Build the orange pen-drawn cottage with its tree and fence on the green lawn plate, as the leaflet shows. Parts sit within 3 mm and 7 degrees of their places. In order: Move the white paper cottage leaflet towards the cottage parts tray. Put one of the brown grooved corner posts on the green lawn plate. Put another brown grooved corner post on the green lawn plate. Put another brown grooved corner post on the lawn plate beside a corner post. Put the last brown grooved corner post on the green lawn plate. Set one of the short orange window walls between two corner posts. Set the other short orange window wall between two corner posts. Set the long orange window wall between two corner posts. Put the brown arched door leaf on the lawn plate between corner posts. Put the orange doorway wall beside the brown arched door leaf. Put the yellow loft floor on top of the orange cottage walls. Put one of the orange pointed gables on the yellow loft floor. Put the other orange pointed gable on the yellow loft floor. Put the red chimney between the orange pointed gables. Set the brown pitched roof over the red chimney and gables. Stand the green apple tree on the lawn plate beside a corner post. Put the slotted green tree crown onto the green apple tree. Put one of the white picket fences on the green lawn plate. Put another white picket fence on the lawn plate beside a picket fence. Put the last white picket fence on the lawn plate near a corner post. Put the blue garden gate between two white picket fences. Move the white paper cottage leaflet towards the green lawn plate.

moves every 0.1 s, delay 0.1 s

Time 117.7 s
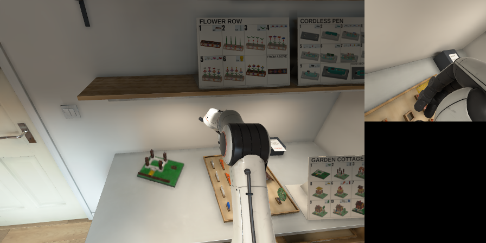C533 R572677442505600494586499551015t521549677i534584678m509584678r486557594l469556584e541572330

R532500503504518498500
R533500503504517498500
R532501503504516499500
R530501503503513499500
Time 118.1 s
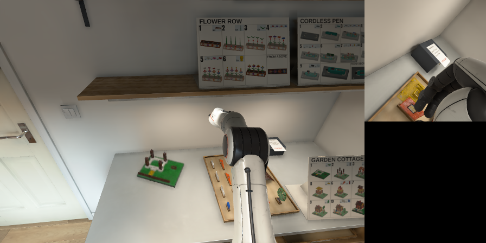C533 R584677444506600498595495530015t521549677i534584678m509584678r486557594l469556584e544577334

R524500503502510499500
R518499502501507499500
R511499500501504499500
R505499499
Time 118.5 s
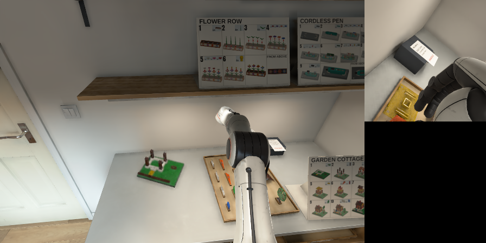C533 R595678446506600500599494513015t521549677i534584678m509584678r486557594l469556584e548585338

R501499499500501500500
hold
hold
hold
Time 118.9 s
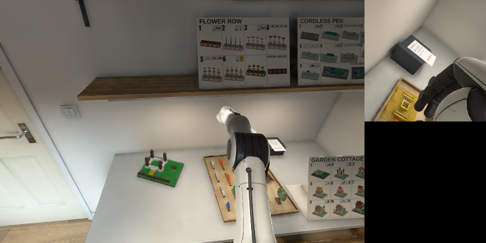C533 R596678446506600500599494511015t521549677i534584678m509584678r486557594l469556584e548585338

hold
hold
R499499499
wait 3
R499502500
R499507500
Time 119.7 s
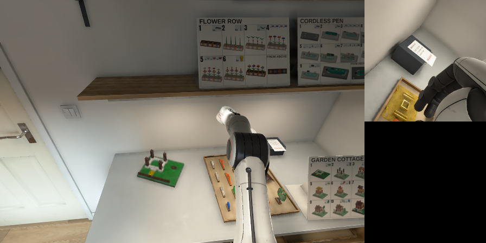C533 R596678446506600500599494511015t521549677i534584678m509584678r486557594l469556584e548585338

R499516501500499500500
R499523502
R499526501
R500524500
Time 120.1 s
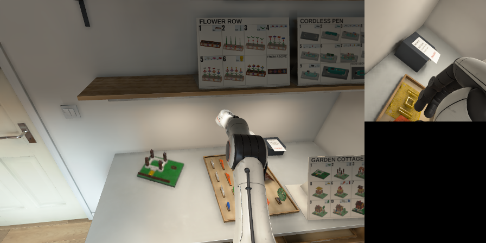C533 R596685447506600500599494512015t521549677i534584678m509584678r486557594l469556584e548589340

R500517499
R500510499
R500504499
hold
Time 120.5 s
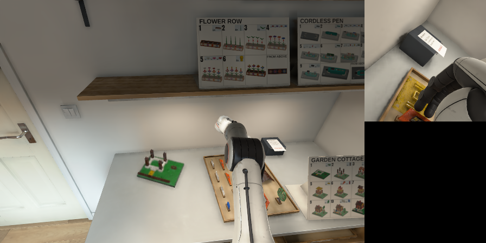C533 R596693447506600500599494512015t521549677i534584678m509584678r486557594l469556584e548592342

hold
hold
Rt500506500i500495500m500495500
hold
Rt500506500i500494500m500495500
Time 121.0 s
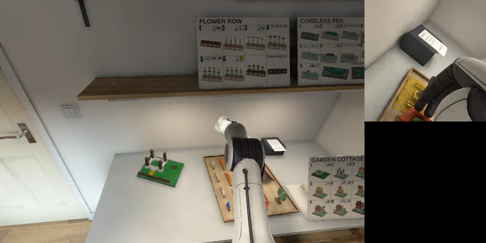C533 R596693447506600500599494512009t522551677i534582678m509582678r486557594l469556584e548592342

Rt500505500i500494500m500495500
Rt500505500i500494500m500495500
Rt500500499i500497500m500495500
Rt501511496i499495498m500496498r500500498l501500499
